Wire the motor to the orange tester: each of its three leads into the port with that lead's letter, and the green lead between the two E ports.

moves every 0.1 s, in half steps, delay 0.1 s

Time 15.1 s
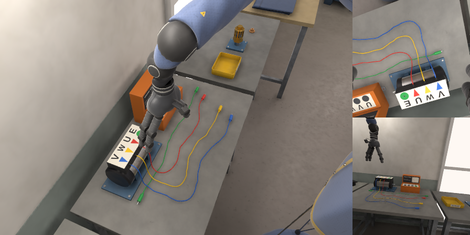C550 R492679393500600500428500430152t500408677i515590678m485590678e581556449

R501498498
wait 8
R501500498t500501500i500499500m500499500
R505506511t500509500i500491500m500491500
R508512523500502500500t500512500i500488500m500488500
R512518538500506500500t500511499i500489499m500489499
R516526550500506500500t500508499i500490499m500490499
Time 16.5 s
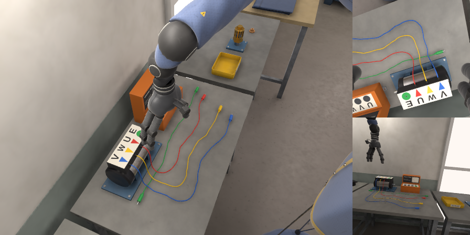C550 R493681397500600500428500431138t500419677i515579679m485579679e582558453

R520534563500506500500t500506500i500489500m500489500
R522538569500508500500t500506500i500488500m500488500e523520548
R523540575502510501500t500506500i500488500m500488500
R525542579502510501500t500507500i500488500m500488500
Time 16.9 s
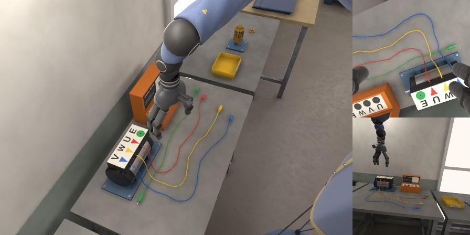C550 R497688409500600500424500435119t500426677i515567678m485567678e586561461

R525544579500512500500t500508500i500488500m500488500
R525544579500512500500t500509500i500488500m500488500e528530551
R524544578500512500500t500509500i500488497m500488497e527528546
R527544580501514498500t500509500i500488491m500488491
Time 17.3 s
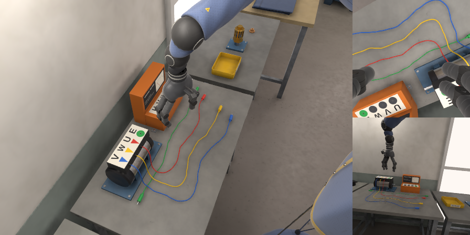C550 R502698427500600500419500441094t500436677i515553678m485553678e593567472

R526542577503516500500t500510500i500487485m500487485
R526542577502516501500t500510500i500488486m500488486
R528544576500518500500t500511494i500489491m500489491e531534543
R528544578500520500500t500512489i500490497m500490497e530534541
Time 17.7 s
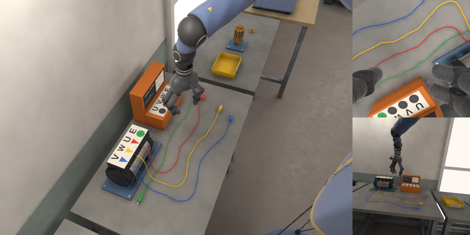C550 R508708445500600500413500451065t500448677i515535664m485535664e600574483

R527542573502522501500t500512484i500494499m500494499e530536541
R530544575502524501500t500512488i500495500m500495500e532540542
R530542572502526501500t500509493i500495500m500495500e531540539
R531544573500532500500t500507498e532542537
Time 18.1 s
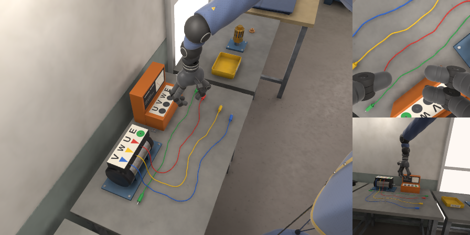C550 R516720464500600500405500469036t500466660i515525660m485525660e610583494

R531542571500536500500t500505500
R532544569502538501500t500505500
R532544569503540500500
R532544569501540498500t500505498i500497498m500497498e530546531
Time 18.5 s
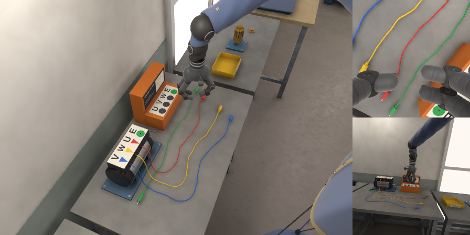C550 R523730480500600500400500496026t500473659i515522660m485522660e618592503

R529544570500540500500t500501499i500499499m500499499e529544528
R528546571502538501500t500504499i500497499m500497499e530544526
R527546570502534501500t500501501i500501501m500501501
R524546570500532500500i500502501m500502501
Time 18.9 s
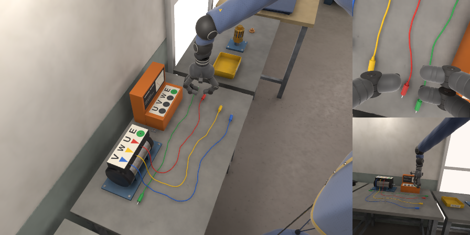C550 R529739494500600500402500522022t500476658i515520659m485520659e623598507

R521544568500526500500
R518540561502520501500e514534512
R513530548503514500500e505526506
R510520534503510500500e504524505
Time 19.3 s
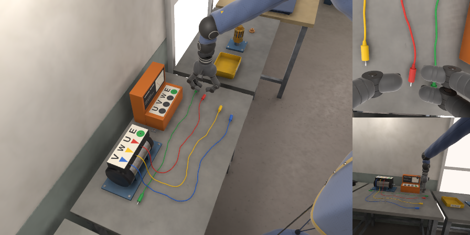C550 R534749510500600499409500541022t500477659i515522660m485522660e628607511

R506510516502506501500
R501500506
hold
hold
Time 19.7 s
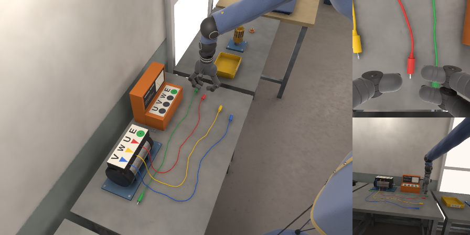C550 R535753515500600500411500546022t500477659i515522660m485522660e630610512

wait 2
R501494496
hold
R501494496
hold
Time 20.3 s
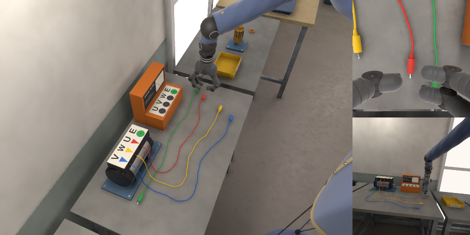C550 R535752515500600500411500546022t500477659i515522660m485522660e630609512

hold
hold
R497520493
R494544491
R495554489
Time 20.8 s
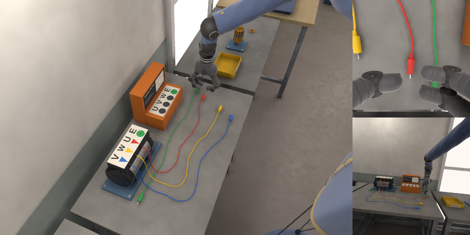C550 R535755514500600500411500545022t500477659i515522660m485522660e628613512

R496548492500502500500e480536493
R497542493e479530492
R499536494
R500524497
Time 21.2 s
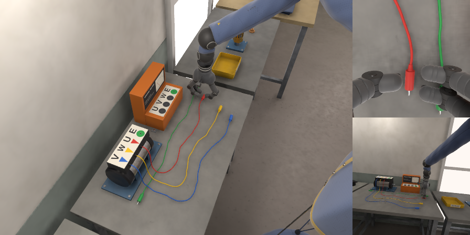C550 R534766513500600500411501546022t500477659i515522660m485522660e625618511

R502518497
hold
R500498497
Rt500504500i500496500m500496500
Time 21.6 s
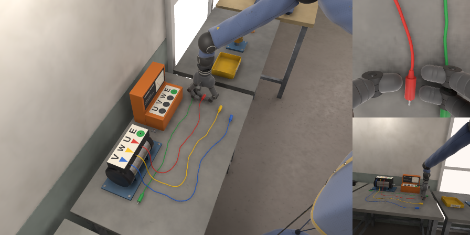C550 R534770513500600500411500546022t500477659i515522660m485522660e625621511

Rt500505500i500495500m500495500
Rt500505500i500495500m500495500
Rt500503500i500495500m500495500
Rt500503500i500495500m500495500
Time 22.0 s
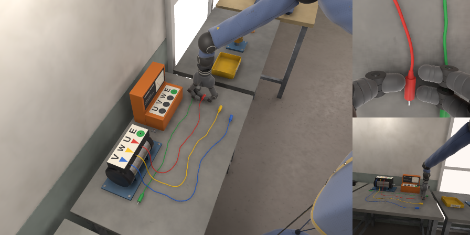C550 R534770513500600500411500546013t500482659i515517660m485517660e625621511

Rt500503500i500495500m500495500
Rt500498500i500495500m500499500
Ri500495500m500501500
Ri500495500
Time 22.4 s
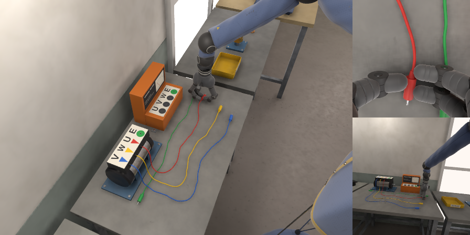C550 R534770513500600500411500546008t500482659i515511660m485514660e625621511

Rt500504498i500499498m500497498
Rt500505498
Ri500500499m500496499
Rt500504499i500497499
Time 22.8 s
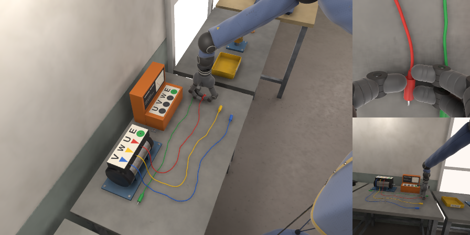C550 R534770513500600500411500546006t500483658i515510659m485513659e625621511

Rm500496499
Rt500505498i500496498m500495498
R500494497i500495498
R498482496499502504500t500506497i500495497m500494497
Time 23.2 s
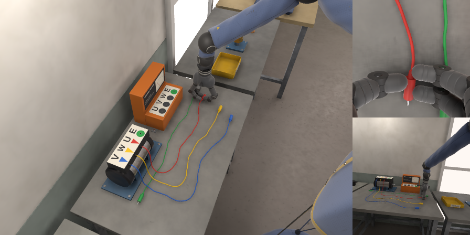C550 R534770513500600500411500546005t500484659i515510660m485513660e625621511

R493468493498506510500t500507497i500494497
R484454484495514521500
R474444474492520529500e577498530
R461436465486524537500t500508495i500493496m500492496e584508530
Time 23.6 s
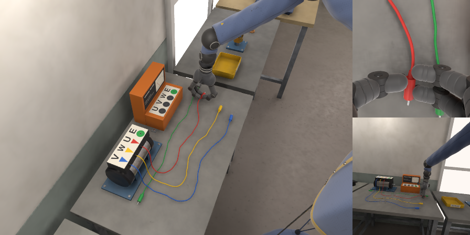C550 R531763510489599498416491553005t500484659i515510660m485513660e636619515

R449432457483526542500e591524530
R443432455481526545500e589534526
R441442451478526546500t500510495i500492496m500491496e584550523
R440444453475526546500e578562518
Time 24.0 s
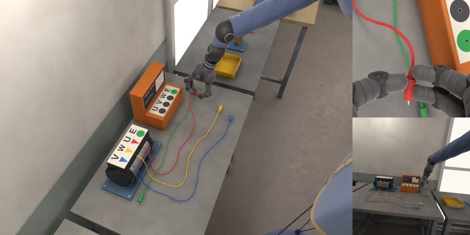C550 R521751503463592492430477567005t500484659i515510660m485513660e650622520

R442454454472524546500e575574511
R443460455471522548500t500511494i500491495m500490495e566586507
R443462455468520549500e558590501
R447478453467516547500t500512493i500490494m500489494e541606494
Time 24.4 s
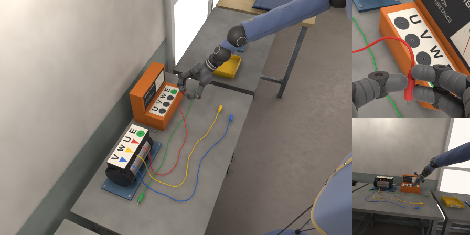C550 R505739492430570486455473585005t500484659i515510660m485513661e667639522

R447480458466516549500e531614487
R448488459466514549500e519624479
R450494460466512549500t500513492i500489493m500488493e506632470
R454502461464508548500e495634462
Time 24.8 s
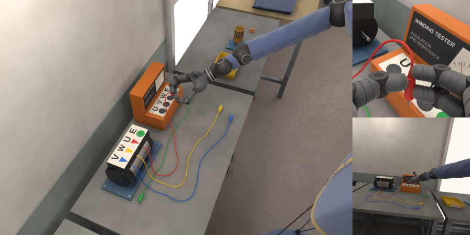C550 R494735484412543481471481594005t500484659i515509660m485513661e670656520

R460508462465506546500e483634454
R469510471472504539500t500514491m500487493
R477510477481502531500i500488492
R488504486489502519500t500515490m500486492
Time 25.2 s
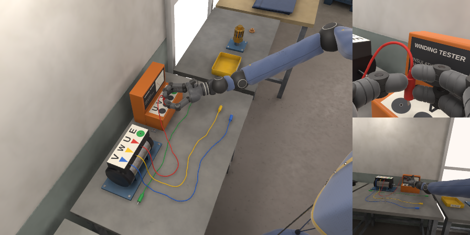C550 R485735476402507479479498598005t500484659i515509660m485513661e667684510

hold
R500500497
Rt500516489i500487491m500485491
hold
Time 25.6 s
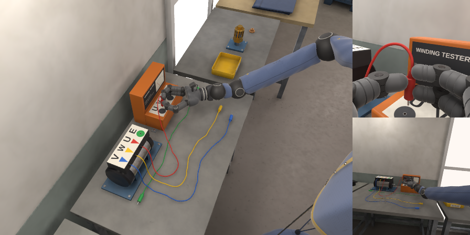C550 R484735475402500479479500598005t500484659i515509660m485513661e666687509

Rt500517489i500486491m500484491
hold
Rt500518488i500485490m500484490
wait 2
R497506493t500519487i500484490m500483490
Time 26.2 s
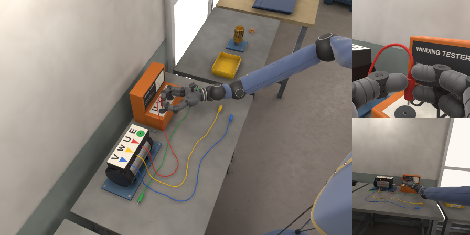C550 R483736475402500480480500598005t500484659i515509660m485513661e666688509

R498512489
R499514492502500501500t500520486i500484489m500482489
R499514494t500522485i500483489m500481489
R501514496e492504497
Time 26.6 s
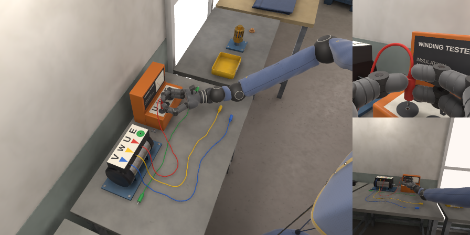C550 R483739474402500480480499598004t500484659i515509660m485513661e665689508

R500512497e492504497
R498514499t500523484i500481488m500479488
R501522498
R501526498t500524483i500480487m500478487
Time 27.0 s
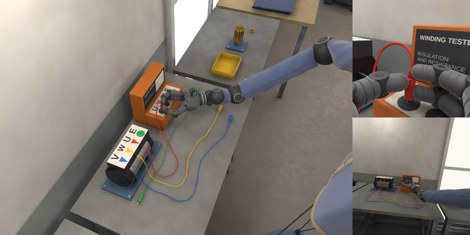C550 R483742474402499479479499598004t500485659i515509661m485513661e664692506

R501528498
R501524498t500525482i500480486m500477486
hold
hold
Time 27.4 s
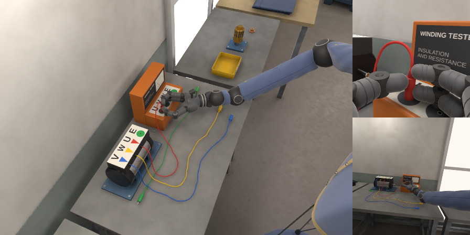C550 R483744474402499479479499598004t500485659i515509661m485513661e664693505

R501512498t500523484i500482488m500480488
R501504498t500511492i500494493m500491493
R501502498t500497499i500507498m500504498
Rt500492500i500512499m500509499
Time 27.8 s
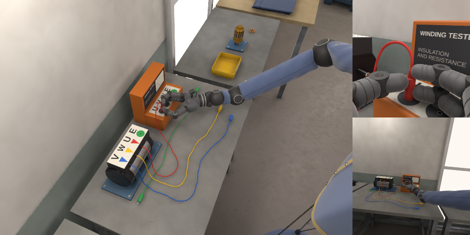C550 R483744474402500479479499598005t500484658i515511659m485514660e664693506

R504502498t500491501i500513500m500509500
R508498499t500494500i500508501m500509501e503494502
R523496502500500500500t500498500i500503501
R535496505501500498500m500504500
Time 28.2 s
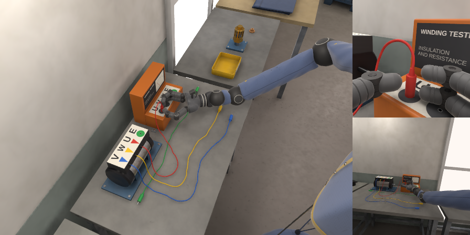C550 R485744474402500480480499598024t500476659i515522660m485524660e666691507

R545494502510500490500m500499500
R548488497522498479500t500501500
R558488494531496470500m500497500e539406545
R568492494537494465500e539392545
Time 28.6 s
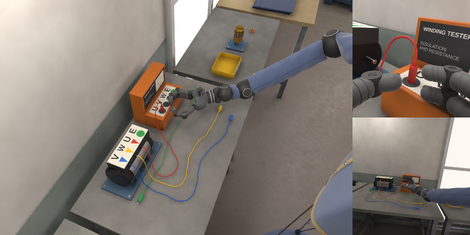C550 R496743475403517480478488597023t500477659i515522660m485523660e675679513

R573498497539490462500e534392539
R576502497539488459500e526392533
R574506496537486458500e513398526
R574506496537482458500e502402521
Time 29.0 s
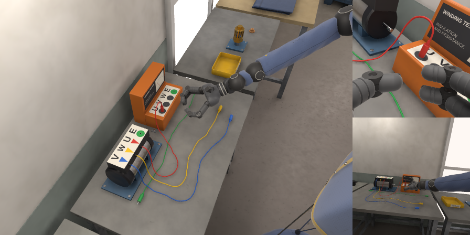C550 R511745474412544482467471590023t500477659i515522660m485522660e681662519

R574510498535480456500e489406516
R573510497533480457500e476408513
R573512497531478456500e464412509
R574514498529476455500e455420505
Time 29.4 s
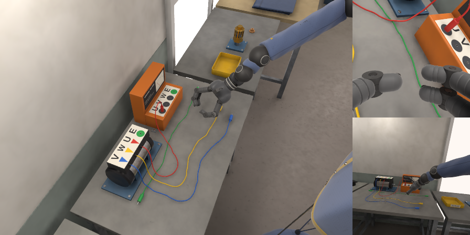C550 R528748474432572486446463575023t500477659i515522660m485522660e680643523

R573516500527476455500e443424501
R575518501525474454500
R575518501523472453500
R572518502522472452500
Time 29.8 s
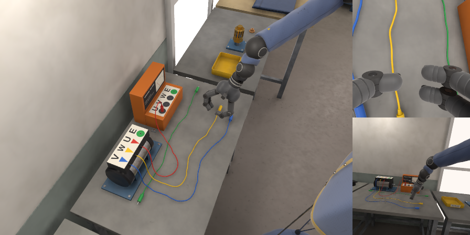C550 R545753475459591491423471556023t500477659i515522660m485522660e671627523

R572520502518474454500
R565518502515476457500e415460482
R558516501511480464500e425470482
R540510502508484471500
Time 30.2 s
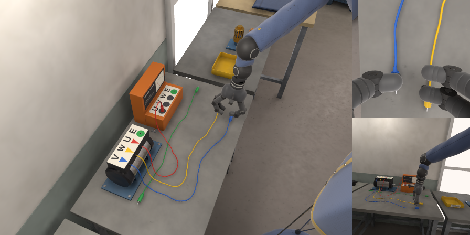C550 R561757476490599498408491537023t500477659i515522660m485522660e655618521

R522506501505492482500
hold
hold
hold
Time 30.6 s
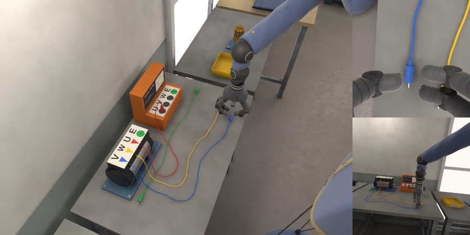C550 R565759477500600500405500533023t500477659i515522660m485522660e647615518

R501518496
R502538494
R501544496
R500538497e494524501
